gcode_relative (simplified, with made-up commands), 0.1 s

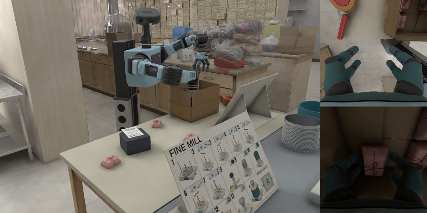R 377 -85 852, 5 -9 -99, 53 84 -6, 65, tips 19 -40 131, 19 41 131, -19 40 131, -19 -40 131. L 376 210 1043, 0 0 -100, -53 -85 0, 65, tips 19 41 131, 19 -41 131, -19 -40 131, -19 40 131. Base. Camera 639 -1563 1396, -29 90 -33, 95 30 -3

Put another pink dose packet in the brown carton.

T1 G91 G1 X0.0 Y0.0 Z12.6 A0.0 B0.0 C0.0 S64.4
T2 G91 G1 X0.0 Y0.0 Z0.0 A0.0 B0.0 C0.0 S65.5
